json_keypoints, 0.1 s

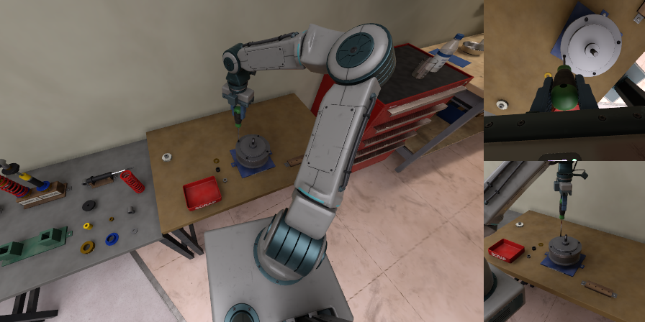R 573 20 274, 2 -1 -100, -70 -71 -1, 31. Base. Head -12 55. Camera -7 134 796, 55 -12 -82, -22 -98 0
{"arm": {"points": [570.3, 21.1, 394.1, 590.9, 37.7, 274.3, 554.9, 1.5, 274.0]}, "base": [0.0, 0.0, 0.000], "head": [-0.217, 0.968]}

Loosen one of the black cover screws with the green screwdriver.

{"arm": {"points": [569.8, 22.3, 393.0, 587.0, 35.7, 273.2, 558.2, 5.9, 272.9]}, "head": [-0.216, 0.968]}
